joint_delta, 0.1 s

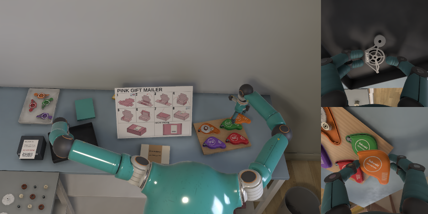R joints 98 56 -71 72 -91 88 -110, 610 -238 82, 1 -1 -100, 85 -53 2, 66, tips 0 -41 145, 12 39 147, -12 44 147. L joints 80 115 -103 85 -60 52 -111, 303 667 11, 1 -1 -100, 5 -100 1, 45, tips 0 32 129, 12 -30 131, -12 -31 131. Torso joints 425. Base. Camera -608 90 1652, 61 6 -79, 13 -99 3

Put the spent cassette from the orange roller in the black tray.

R500500500500500500500485t500512499i500490499m500491500 L504511511505494515503501t500500501i500500500m500500500 B500500500
